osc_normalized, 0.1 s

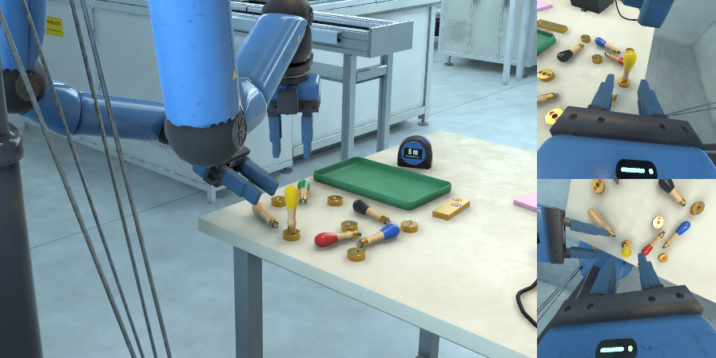R 398 0 963, 9 6 -99, 73 -68 3, 40. L 376 58 875, 32 -86 -40, -94 -35 0, 43. Camera -339 -978 1352, 54 77 -34, 82 -58 -1

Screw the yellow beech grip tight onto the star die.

[0.004, 0.002, 0.014, 0.009, -0.021, -0.001, 0.15, -0.009, 0.020, 0.008, 0.000, 0.000, 0.000, 0.09]
